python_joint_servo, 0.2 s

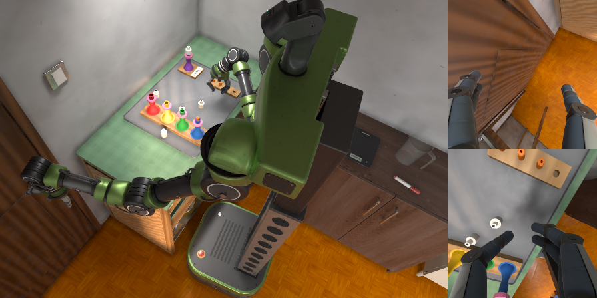R joints 51 -4 116 37 -95 119, 366 -461 132, 0 0 -100, -94 -33 0, 29, tips 0 -23 146, 12 23 147, -12 23 147. L joints 12 36 64 0 -111 0, 707 354 145, 47 10 -88, -86 -18 -48, 126, tips 0 75 145, 12 -74 147, -12 -74 147. Torso joints 718. Base. Camera 4 596 1325, 14 -53 -84, -92 -39 9
right.servo_j([0.884, -0.072, 2.026, 0.653, -1.654, 2.078])
right.gripper.move(0.029)
right.move_thumb(0.000, -0.023, 0.146)
right.move_index(0.012, 0.023, 0.147)
right.move_middle(-0.012, 0.023, 0.147)
left.servo_j([0.210, 0.620, 1.117, -0.001, -1.932, -0.002])
left.gripper.move(0.126)
left.move_thumb(0.000, 0.075, 0.145)
left.move_index(0.012, -0.074, 0.147)
left.move_middle(-0.012, -0.074, 0.147)
torso.move(0.718)
base.move(0.000, 0.000, 0.000)

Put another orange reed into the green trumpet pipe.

right.servo_j([0.986, 0.038, 1.838, 0.672, -1.649, 1.949])
right.gripper.move(0.030)
right.move_thumb(0.000, -0.024, 0.146)
